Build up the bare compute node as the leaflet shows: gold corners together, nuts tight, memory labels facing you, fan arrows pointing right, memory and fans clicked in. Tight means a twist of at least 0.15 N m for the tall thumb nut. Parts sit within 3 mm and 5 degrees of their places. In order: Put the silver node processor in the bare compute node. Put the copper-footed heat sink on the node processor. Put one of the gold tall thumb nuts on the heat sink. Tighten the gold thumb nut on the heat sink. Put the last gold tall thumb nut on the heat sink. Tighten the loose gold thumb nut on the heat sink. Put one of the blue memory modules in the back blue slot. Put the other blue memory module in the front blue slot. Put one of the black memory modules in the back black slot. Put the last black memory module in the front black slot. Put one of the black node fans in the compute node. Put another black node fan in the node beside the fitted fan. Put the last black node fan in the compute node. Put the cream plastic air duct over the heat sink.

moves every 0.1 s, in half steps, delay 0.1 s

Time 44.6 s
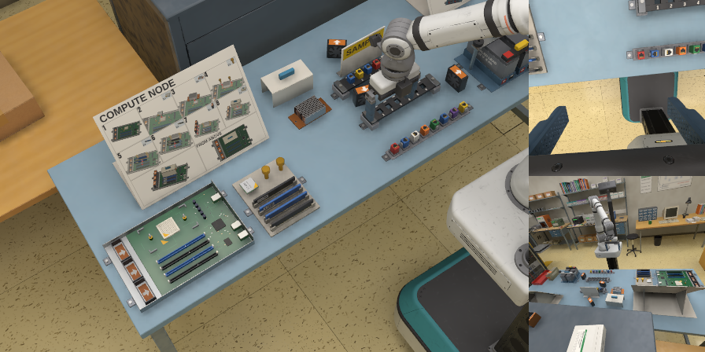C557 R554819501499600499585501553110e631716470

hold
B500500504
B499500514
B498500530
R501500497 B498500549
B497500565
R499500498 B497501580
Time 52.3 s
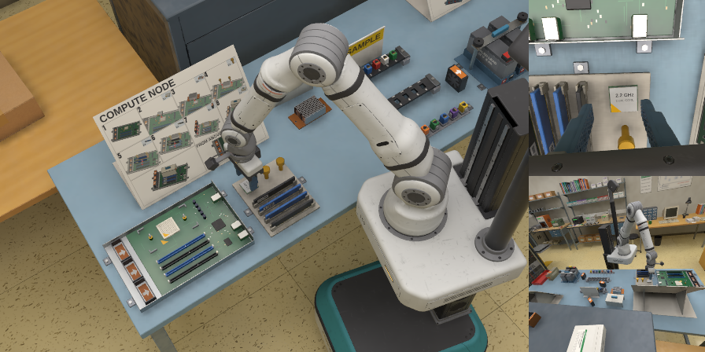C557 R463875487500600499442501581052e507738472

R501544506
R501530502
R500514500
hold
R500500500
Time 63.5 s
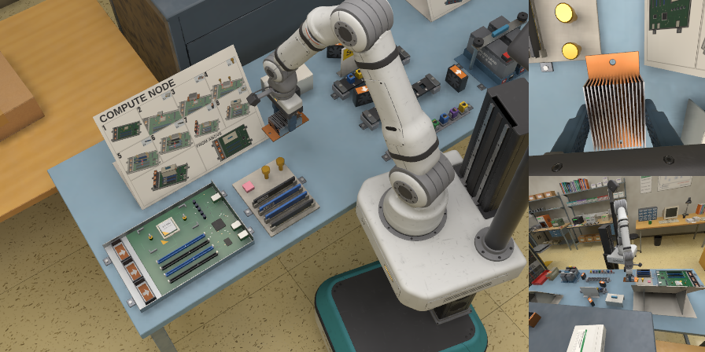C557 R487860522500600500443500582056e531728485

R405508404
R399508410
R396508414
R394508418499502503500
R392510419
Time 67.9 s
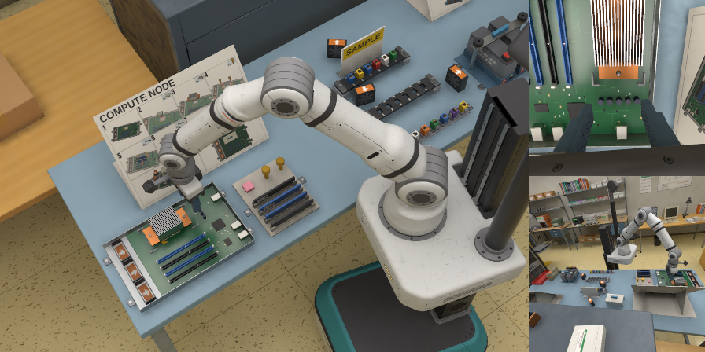C557 R432868471499600499438500578044e498743462

R611498568501488497500
R611498568502488499500
R613496568500486500500
R610496566500486500500
R604498565502488499500
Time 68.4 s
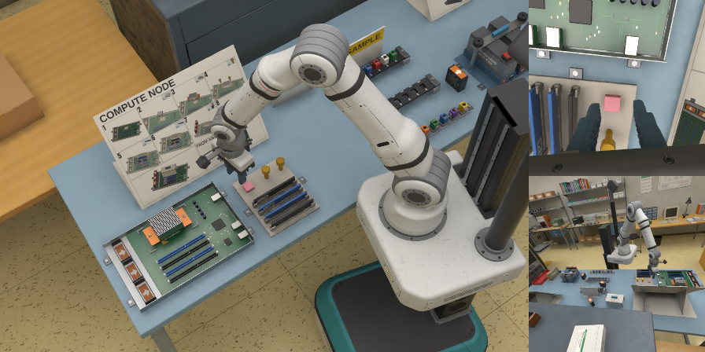C557 R459868488499600500429500571036e510735469

R584508551502490499500
R552522531
R523524514501498497500
R508514505
hold
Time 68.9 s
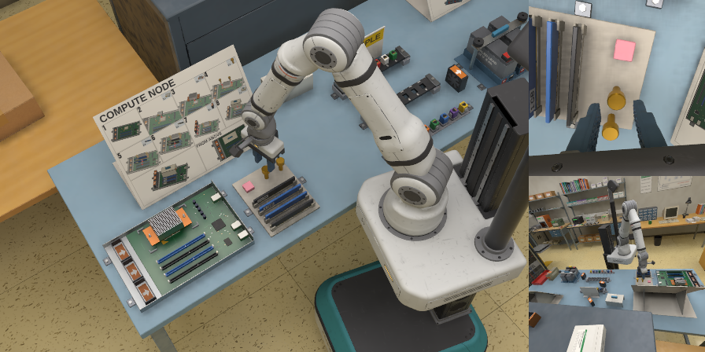C557 R475872497500600500425500567036e517732476

R500498500
hold
hold
R498514501
R497530499
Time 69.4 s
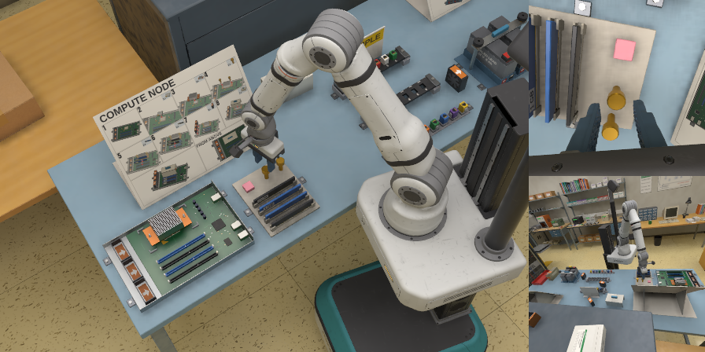C557 R475872497500600500425500567036e516733476

R497536499
R500530500
R502518499
hold
R500500500
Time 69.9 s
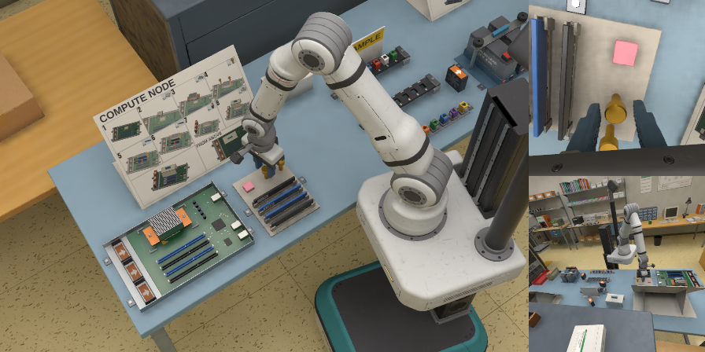C557 R475879497500600500425500567036e512736479

R500500500498500501482
hold
hold
hold
hold
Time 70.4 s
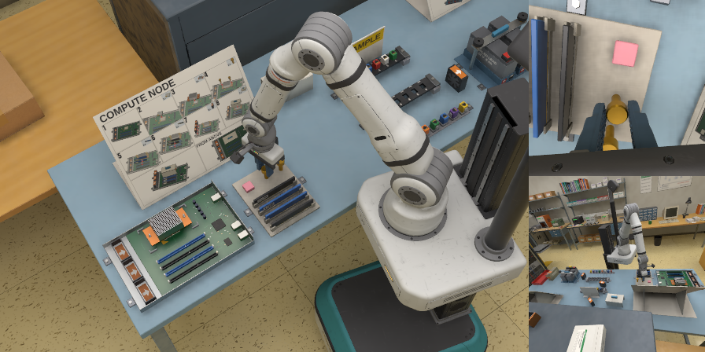C557 R475879497499600500425500567023e512736479

hold
R500498500500500500493
R500498500500500500504
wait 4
R500480500
R499458498500498500500
R489444493500490500500
R472444482502478499500
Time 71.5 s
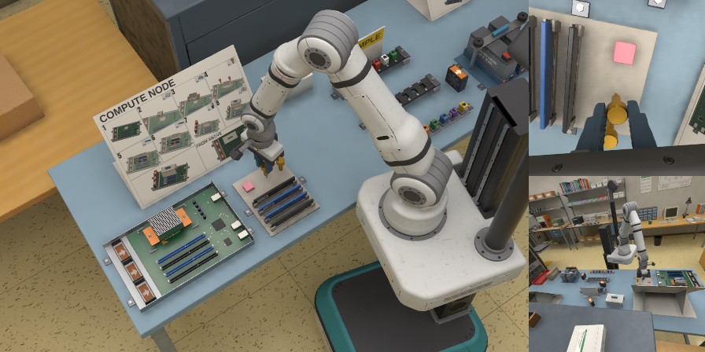C557 R474873497499600500425500566023e515734477

R444460467502458499500
R421476453500440500500
R405486442500426500500
R397486437498420501500
R396484435498420501500
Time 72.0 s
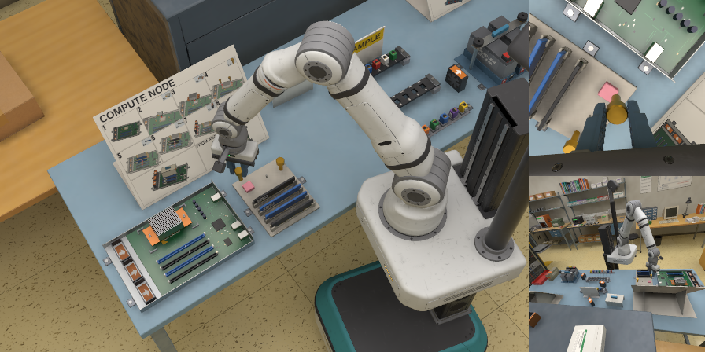C557 R455865485500600500402500521023e513733469

R396484435498420501500
R395486434500418500500
R393486435500418500500
R393490435498418501500
R394496436498418501500
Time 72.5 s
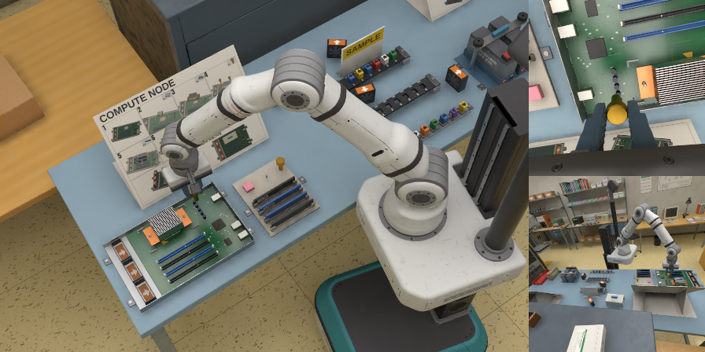C557 R427861467500600500415500447023e500741460

R396500435498420501500
R400502438498424501500
R415512447498434501500
R435526460498448501500
R463538478500472500500
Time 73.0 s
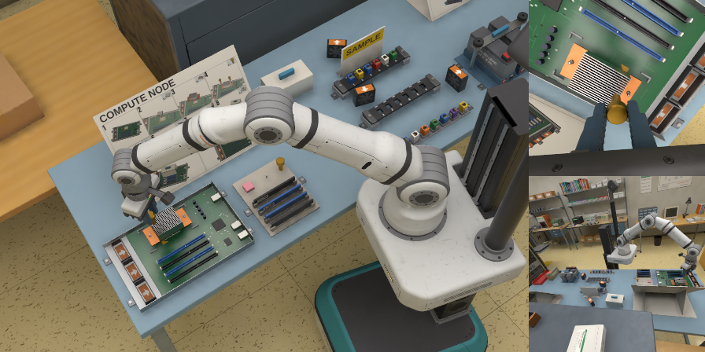C557 R402862451501600499468499405023e485758452

R486538492501490502500
R499524498
hold
hold
hold
R500506500
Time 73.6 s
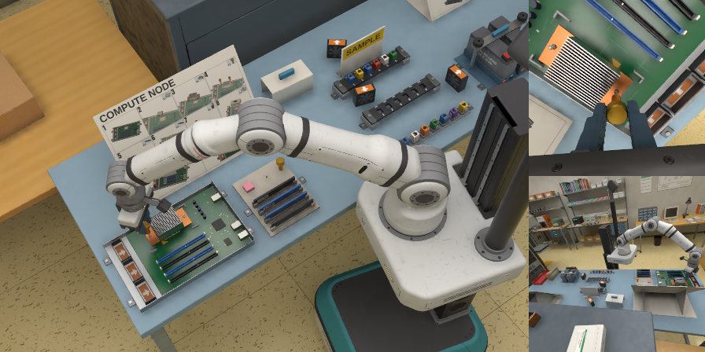C557 R399869449500600499476499403023e480765450

R502512499497500499500
R502516499
R500514500
R500512500
R500510500
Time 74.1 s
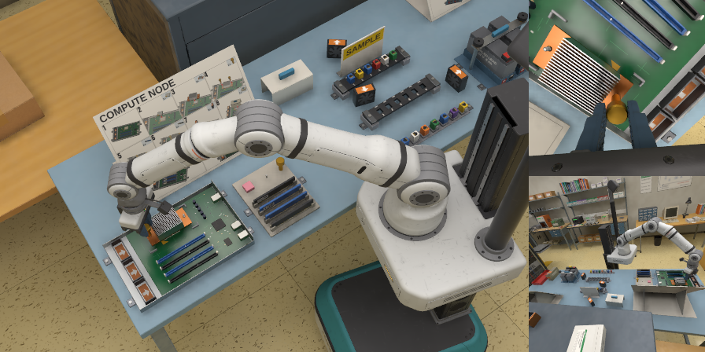C557 R399872449500600498476498403023e479767451

R500508500
hold
hold
R499502498500546500500
R499502498502592499500
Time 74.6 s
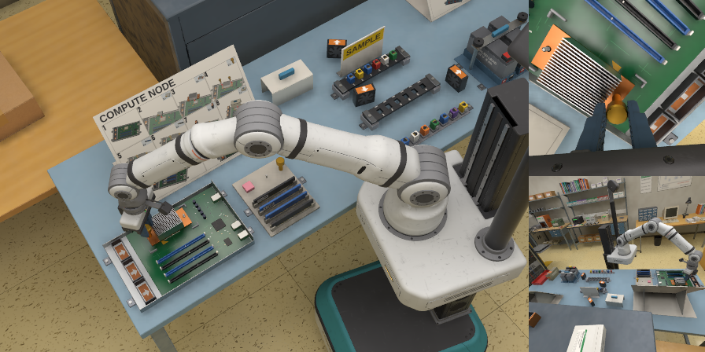C557 R399873449500600498464498407023e479767451

R499502498502612499500
R499500498502614499500
R501500497500614500500
R501500497500614500500
R501500497502614499500
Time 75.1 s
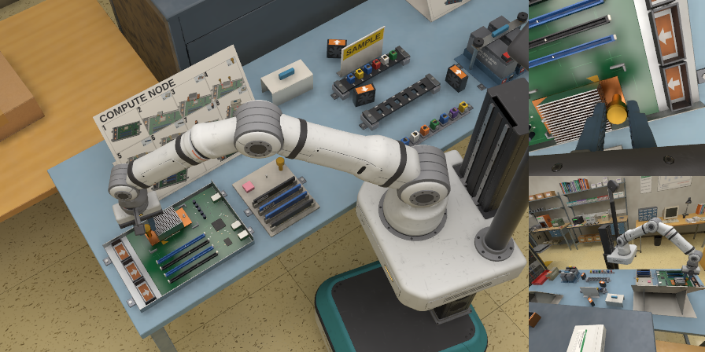C557 R399873449500600498401500484023e479767451

R501500497502612499500
R501500497499612498500
R501500497499614498500
R501500497499614498500
R501500497499614498500
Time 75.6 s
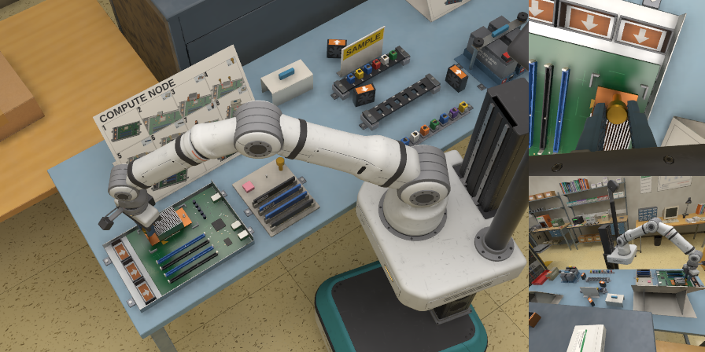C557 R399874449500600499436501576023e479767451

R501500497499614498500
R501500497499614498500
R501500497499614498500
R501500497499612498500
R502500496500612500500
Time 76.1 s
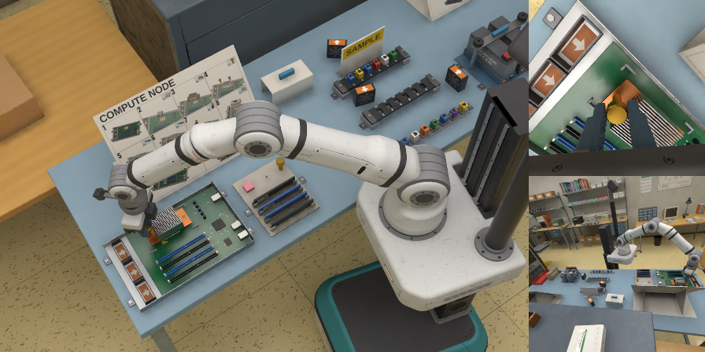C557 R399874449500600499524501597023e479768451

R502500496500614500500
R502500496499614498500
R502500496499614498500
R502500496499614498500
R501500497499614498500
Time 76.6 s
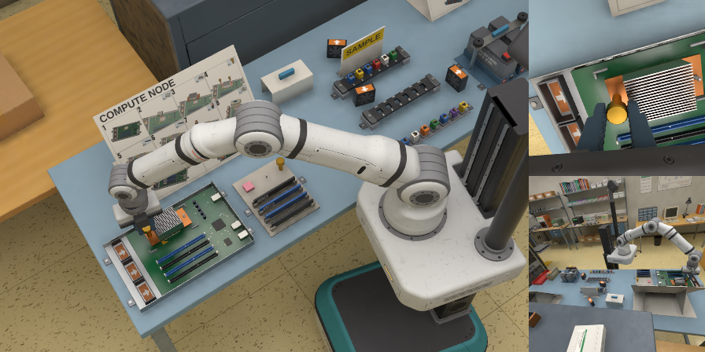C557 R399874450500600499596501529023e479767451

R501500497499612498500
R501500497499612498500
R500500496499614498500
R500500496501614497500
R500500496501614497500
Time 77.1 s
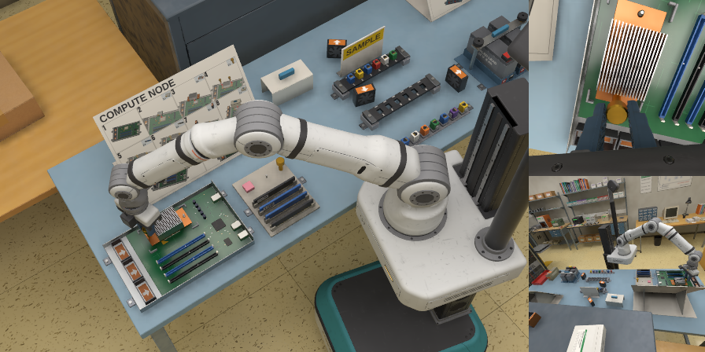C557 R399874450500600499566499425023e479768451

R501500497500606500500
R501500497498566501500
R501500497500526500500
hold
hold
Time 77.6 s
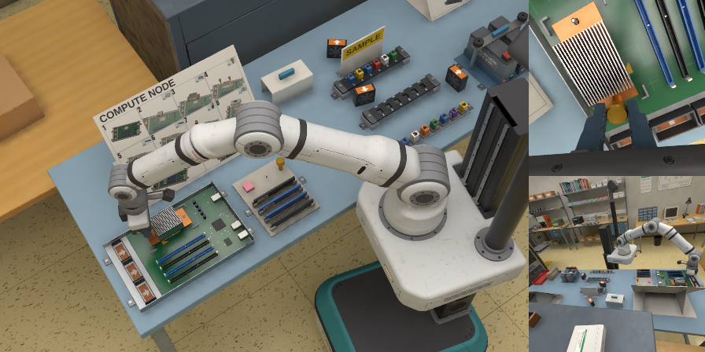C557 R399874449500600499521499402023e479768451

R501500497500500500510
R501500497500500500506
hold
hold
R500500500500492500500
R500500500498452501500
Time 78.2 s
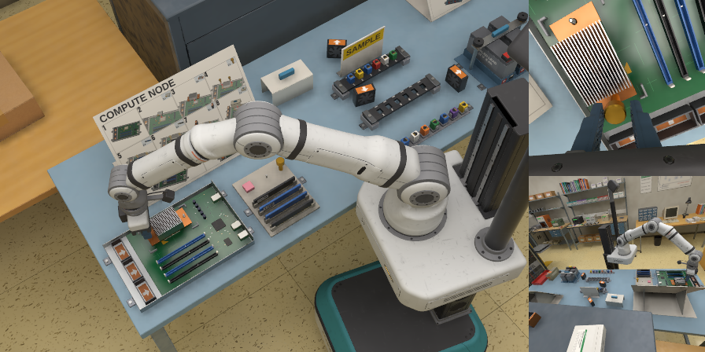C557 R399874449500600499520499402029e479768451

R500500500498412501500
R501498502500392500500
R500498500500388500500
R500500500498388501500
R500500500498388501500
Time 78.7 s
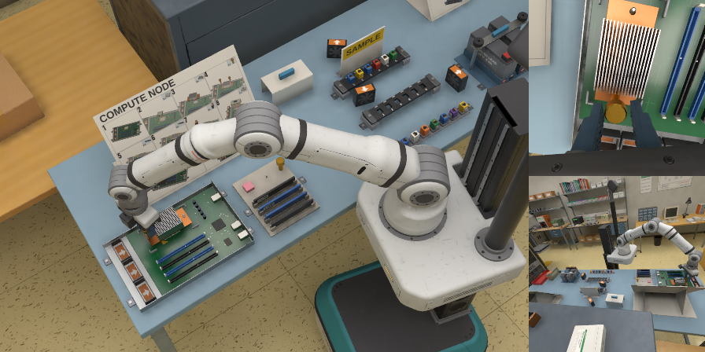C557 R399874449500600499587499451029e479768451

R501500502500386500500
R500498500500386500500
R500500500500388500500
R500500500498388501500
R500500500498388501500
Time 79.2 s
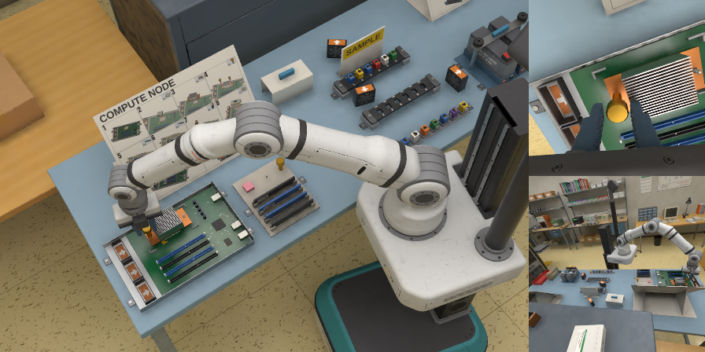C557 R399874449500600499586500551029e479768451

R500498500500388500500
R500498500500386500500
R502500499500386500500
R501500502498388501500
R500500500498388501500
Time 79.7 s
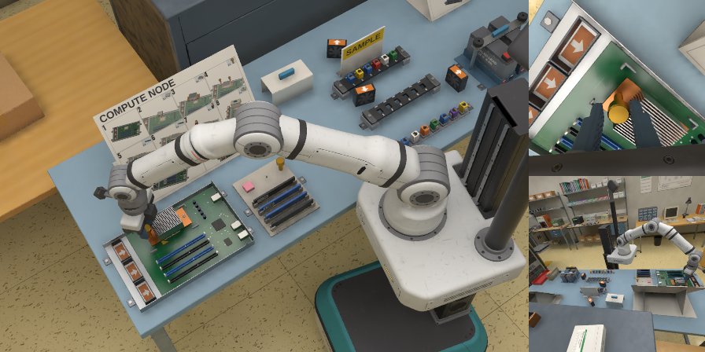C557 R399874449500600499499501600029e479768451

R500500500500388500500
R500500500501388502500
R500498500498388501500
R501498502500388500500
R501500502500386500500
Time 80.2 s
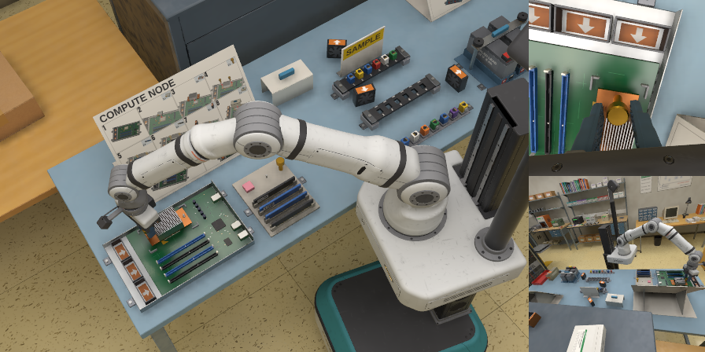C557 R399874449500600498413501550029e479768451

R502500499498386501500
R500500500498388501500
R500500500499388503500
R500500500501388502500
R500498500500388500500
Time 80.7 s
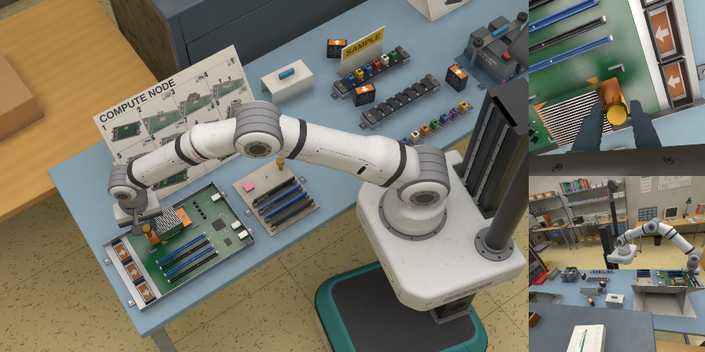C557 R399874449500600498414499450029e479768451

R500498500500388500500
R500500500498394501500
R502500499498432501500
hold
hold
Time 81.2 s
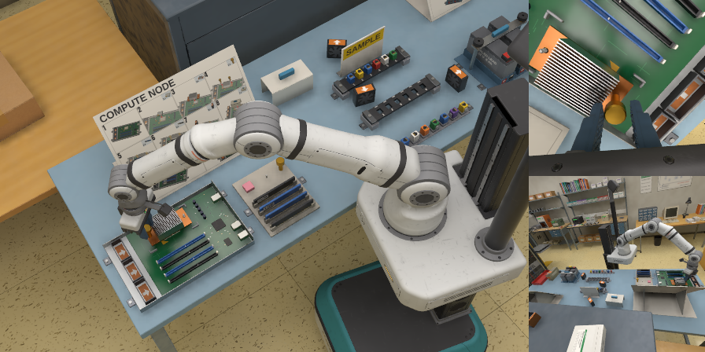C557 R399874449500600498478498403029e479767451

hold
R500498500500500500488
hold
hold
hold
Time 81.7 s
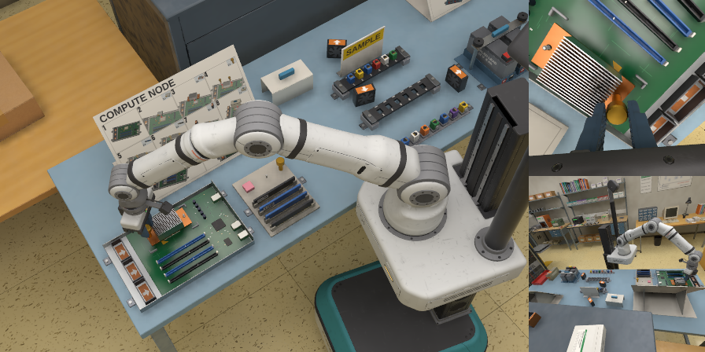C557 R399874449500600498478499402023e479767451

R499500498500526500500
R499500498500570500493
R499500498500600500504
R499500498502612499500
R499500498502614499500
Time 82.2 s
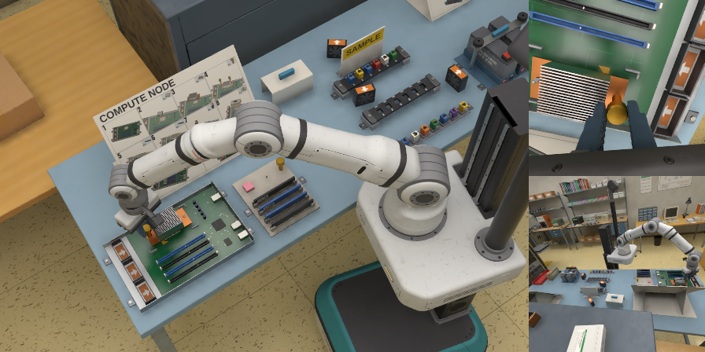C557 R399874449500600499424499435023e479768451

R499500498502614499500
R499500498500614500500
R501500497500614500500
R501500497499614498500
R502500499499612498500
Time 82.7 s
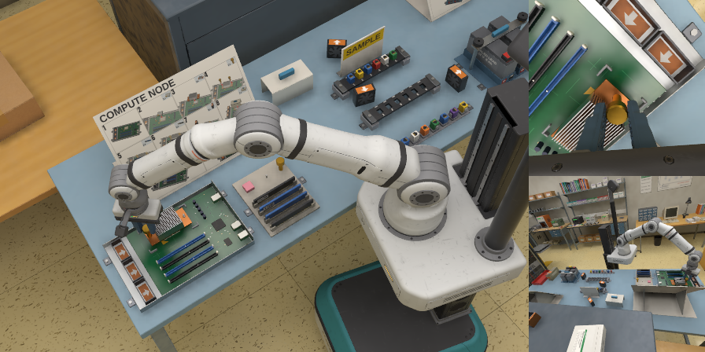C557 R399874449500600499403500524023e479767451

R502500499499612498500
R502500499499614498500
R502500499501614497500
R502500499499612498500
R501500497499612498500
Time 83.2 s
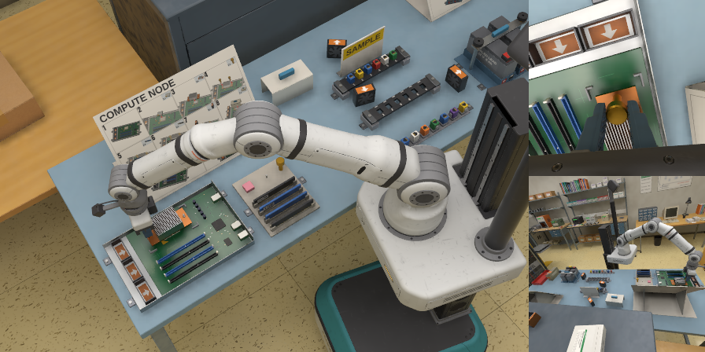C557 R399874449500600499482501598023e479768451

R502500496499612498500
R502500496499612498500
R502500496499614498500
R502500496499614498500
R502500496499612498500
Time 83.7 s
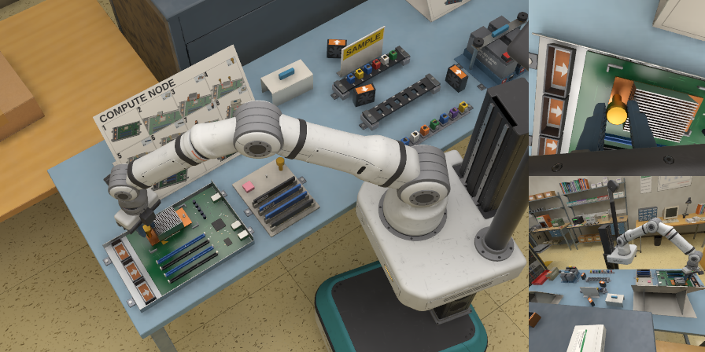C557 R399874450500600499569501573023e479768451

R502500496499612498500
R502500496499614498500
R501500494501614497500
R500500496501612497500
R500500496499612498500
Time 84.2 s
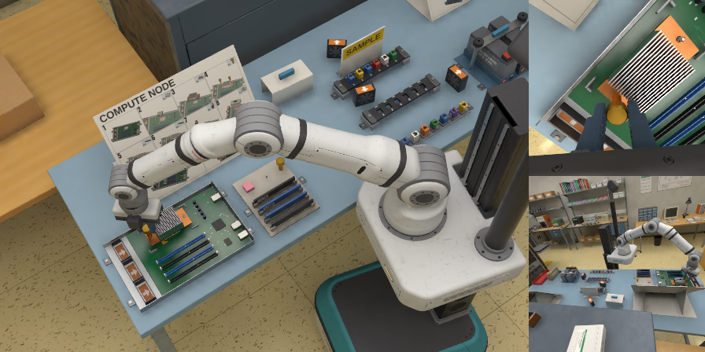C557 R399874450500600499597500477023e479768451

R500500496500612500500
R500500496500612500500
R500500496500614500500
R500500496500588500500
R500500496500544500500
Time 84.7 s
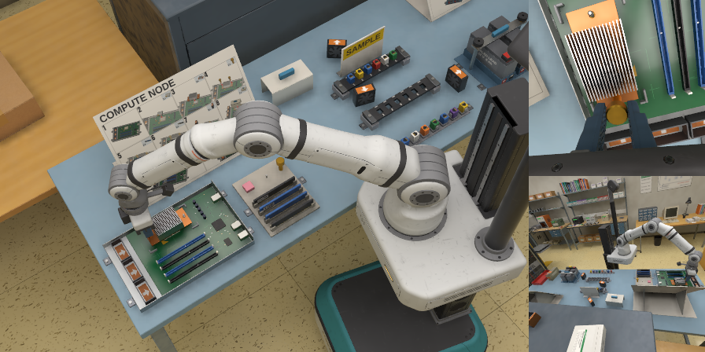C557 R399874450500600499531499405023e479768451

hold
hold
R500500496500498500510
R500500496500498500506
R499500498
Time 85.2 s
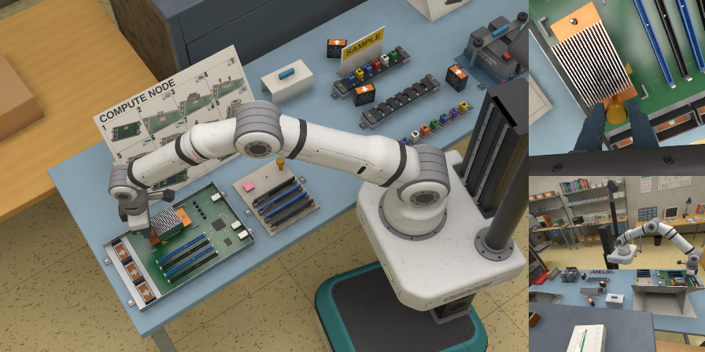C557 R399874449500600499521499402033e479768451

hold
R501498502500492500500
R500498500500454500500
R500498500498412501500
R500500500498392501500
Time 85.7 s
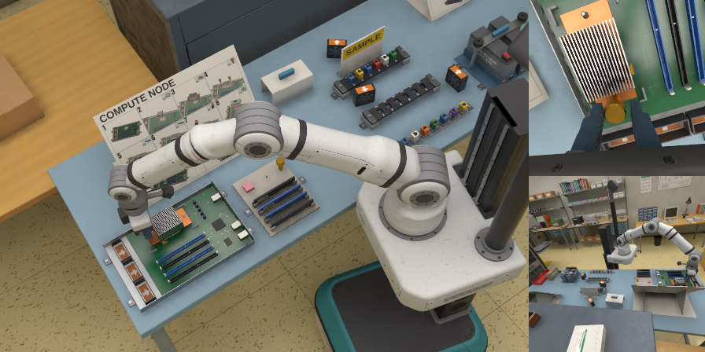C557 R399874449500600499543499410029e479768451

R501500502500388500500
R500500500500386500500
R500500500498386501500
R500500500498388501500
R501498502500388500500
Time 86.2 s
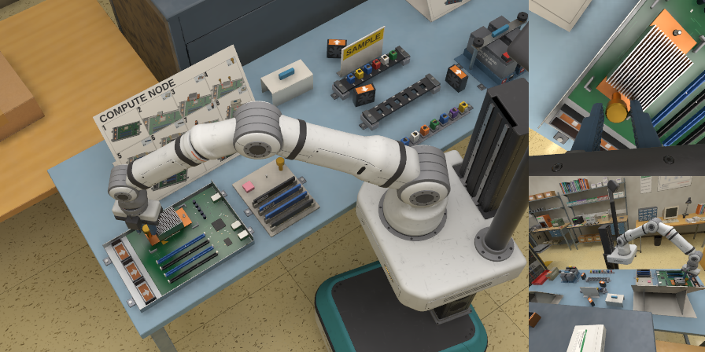C557 R399874449500600498600500491029e479768451

R500498500500388500500
R500500500498388501500
R502500499498388501500
R500500500500386500500
R500500500500386500500
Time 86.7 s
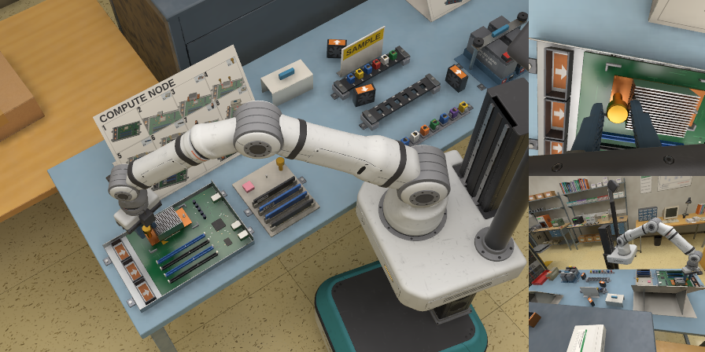C557 R399874449500600498549501587029e479768451

R500500500500388500500
R501498502498388501500
R500498500498388501500
R500500500500388500500
R500500500501388502500
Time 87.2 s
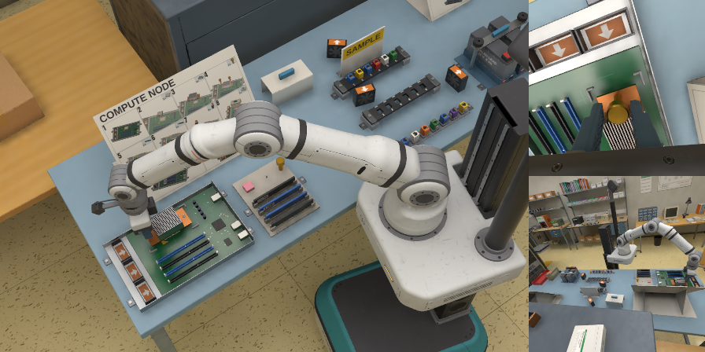C557 R399874449500600498459502591029e479768451

R502500499498386501500
R502498499498386501500
R501500502500388500500
R500500500501388502500
R500500500498388501500
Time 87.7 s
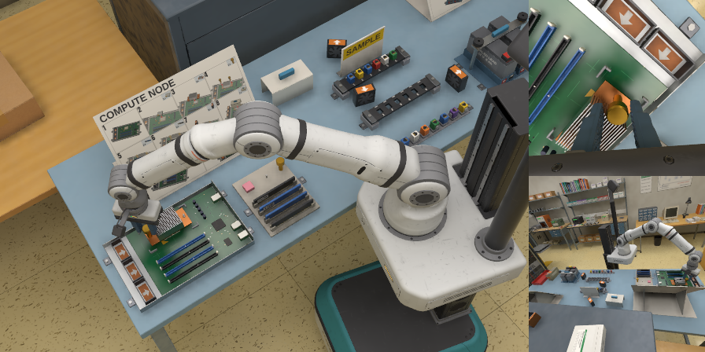C557 R399874449501600499400501510029e479768451

R500498500498388501500
R501500502500388500500
R500500500501386502500
R500500500498386501500
R500498500498396501500
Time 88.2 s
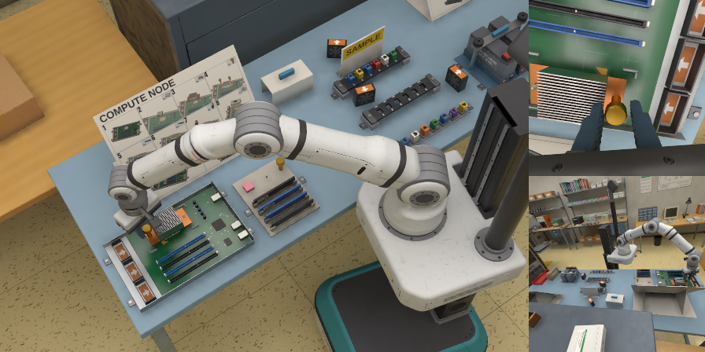C557 R399874449500600499442499419029e479768451

R500498500500434500500
hold
R500500500500496500500
hold
hold
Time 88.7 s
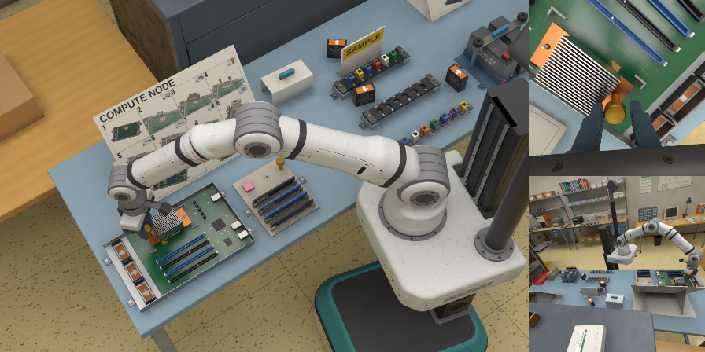C557 R399874449500600499478499402029e479768451

R502500499500502500488
hold
hold
hold
hold
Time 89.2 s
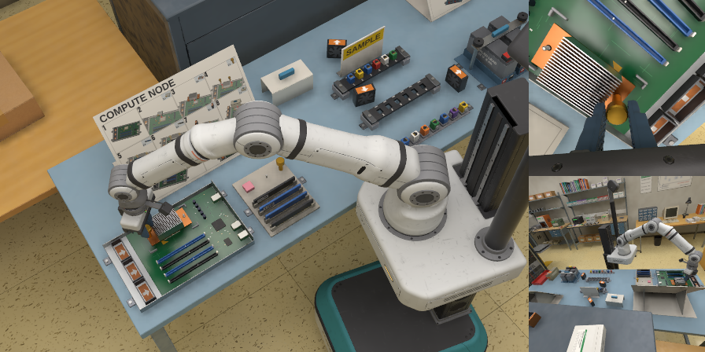C557 R399874449501600499477499403023e479768451

hold
R499498498498506501493
R499498498500546500504
R499498498500588500500
R499498498500608500500
R499498498500612500500
